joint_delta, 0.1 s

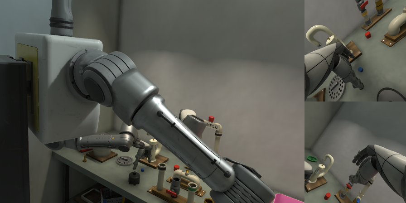R joints 27 54 -56 123 -15 -23 69, 568 -69 294, 47 48 -74, 53 52 67, 44, tips 14 21 134, 25 81 135, 7 81 135, -11 44 72. L joints 9 17 -47 108 -14 -82 61, 516 114 40, 0 0 -100, -99 -17 0, 65, tips 10 4 134, 16 -106 136, 7 -47 80, -11 -44 71. Torso joints 860. Base. Camera -202 -706 633, 65 72 -23, 75 -65 9

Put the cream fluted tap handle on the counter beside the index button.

R500500500500500500500499t500500500i500499500m501500500r500499499 L500500500500500500500508t499505499i500494498m500500500r500500500 B500500500
